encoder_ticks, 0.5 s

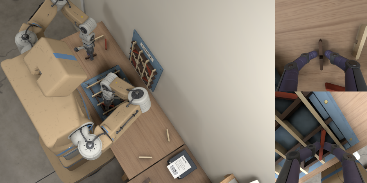R joints 91 -8 -117 104 -64 -4 -27, 252 -45 910, -3 -1 -100, -67 -74 3, 2, tips 0 -8 145, 0 10 146. L joints 87 42 -118 108 -62 -11 57, 328 300 885, 0 0 -100, 12 99 0, 15, tips 0 16 146, 0 -16 146. Torso joints 602. Base. Camera -19 -474 2444, 28 25 -93, 83 -55 10
3083,1957,720,3234,1323,2001,1740,2,0,-8,145,0,10,146,3038,2527,705,3280,1346,1919,2694,15,0,16,146,0,-16,146,602,0,0,2048

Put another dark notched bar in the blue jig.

3064,1953,705,3214,1332,1988,1726,0,0,10,135,0,-18,130,3033,2525,704,3275,1350,1916,2690,15,0,16,145,0,-16,146,602,0,0,2048
